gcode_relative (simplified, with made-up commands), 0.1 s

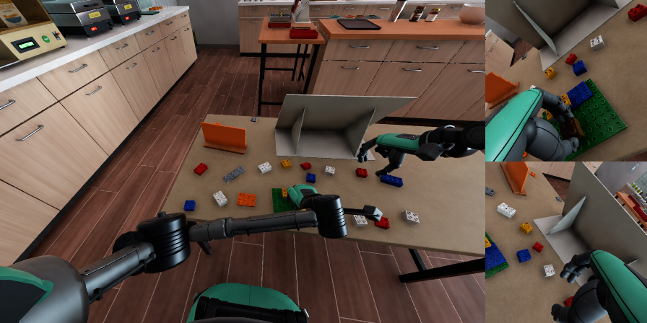R 511 -326 878, 0 1 -100, 89 45 1, 42, tips 15 18 124, 24 75 125, 6 75 125, -10 40 66, -22 39 60. L 403 -137 768, 0 0 -100, -100 -7 0, 25, tips 15 -27 124, 24 -67 125, 6 -67 125, -10 -43 55, -22 -42 51. Base. Head 7 40. Camera 151 9 1265, 65 9 -75, 12 -99 -2

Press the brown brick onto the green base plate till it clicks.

T1 G91 G1 X0.0 Y0.0 Z0.0 A0.0 B0.0 C0.0 S41.8
T2 G91 G1 X-0.3 Y0.0 Z-0.7 A0.2 B0.0 C-0.2 S10.6
